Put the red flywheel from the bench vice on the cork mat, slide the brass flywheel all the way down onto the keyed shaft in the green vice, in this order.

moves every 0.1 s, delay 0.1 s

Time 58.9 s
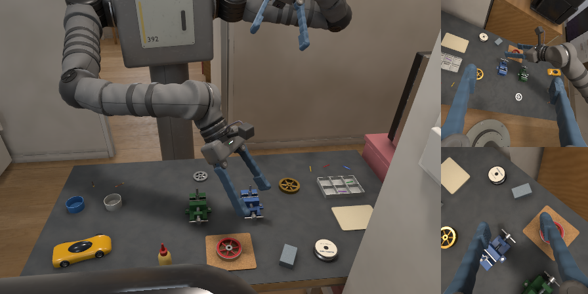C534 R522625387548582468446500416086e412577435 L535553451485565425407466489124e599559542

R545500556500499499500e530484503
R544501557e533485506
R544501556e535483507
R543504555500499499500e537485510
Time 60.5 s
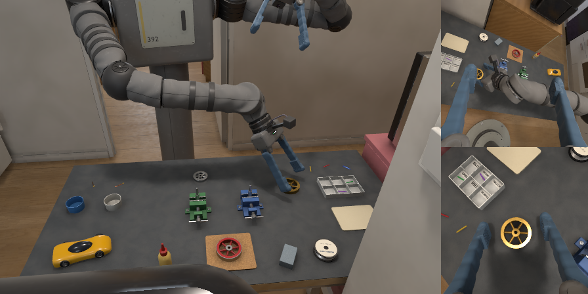C534 R550643423551580469447500415086e434577444 L535553451485565425407466489124e599559542

R500507500
R501513501
R501517501
R501516501499500500500
R500511500
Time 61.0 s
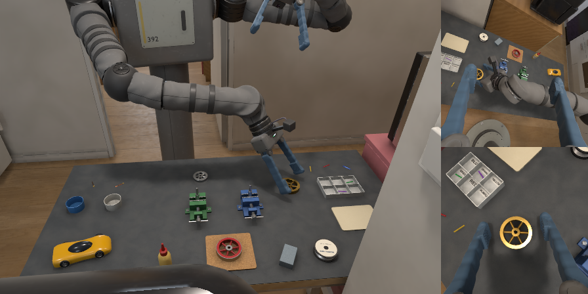C534 R550647423551580469447500415086e434580445 L535553451485565425407466489124e599559542

hold
hold
R500501500500500500460
R500501500500500500460
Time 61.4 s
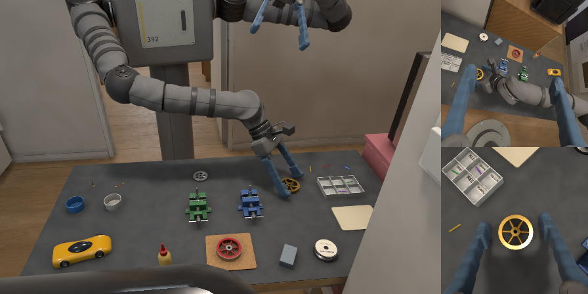C534 R550649423551580468447500415086e435581446 L535553451485565425407466489124e599559542

R500501500500500500460
hold
R500500500500500500475
hold
